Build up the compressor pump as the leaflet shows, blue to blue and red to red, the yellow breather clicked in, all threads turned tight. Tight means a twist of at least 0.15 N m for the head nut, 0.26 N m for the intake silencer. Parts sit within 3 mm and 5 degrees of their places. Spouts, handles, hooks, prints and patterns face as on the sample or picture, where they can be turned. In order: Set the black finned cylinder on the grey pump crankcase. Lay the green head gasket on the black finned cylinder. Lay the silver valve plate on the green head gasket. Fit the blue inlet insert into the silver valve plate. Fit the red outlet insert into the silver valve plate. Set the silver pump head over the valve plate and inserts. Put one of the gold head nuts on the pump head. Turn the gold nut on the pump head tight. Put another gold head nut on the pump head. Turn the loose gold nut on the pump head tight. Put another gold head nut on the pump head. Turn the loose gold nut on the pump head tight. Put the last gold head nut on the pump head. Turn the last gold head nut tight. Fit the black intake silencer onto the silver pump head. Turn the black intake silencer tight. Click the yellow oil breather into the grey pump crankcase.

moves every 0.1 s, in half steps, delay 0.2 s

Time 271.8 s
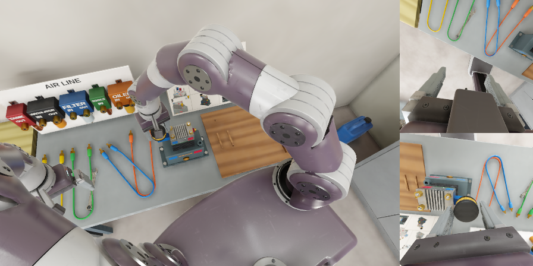C561 R463673344500600500422500438061e506565320 L415650283500600500585500553094e454539258

R503498500500390500500
R503498500500388500500
R501498499499390499500
R503498500499390499500
R503498500499390501500
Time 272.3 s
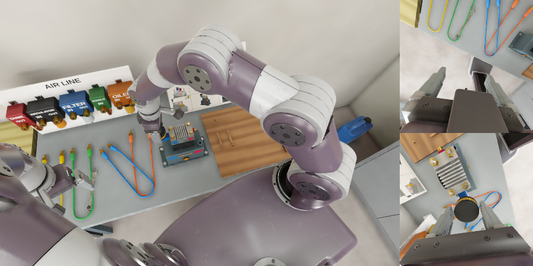C561 R463673344500600500515500401061e506565320 L415650283500600500585500553094e454539258

R503498500499390501500
R504498499500388500500
R501498499500388500500
R501498499500392500500
R503498500500400500500
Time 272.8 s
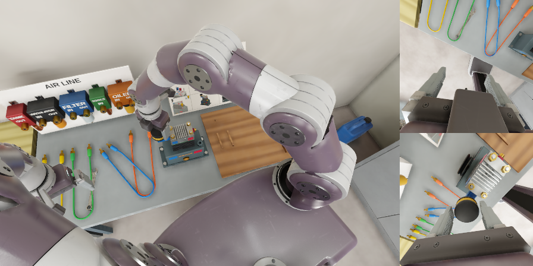C561 R463673344500600500593500463061e506565321 L416650283500600500585500553094e454539258

R503498500500416500500
R503498500500450500500
hold
hold
R504498499500500500493
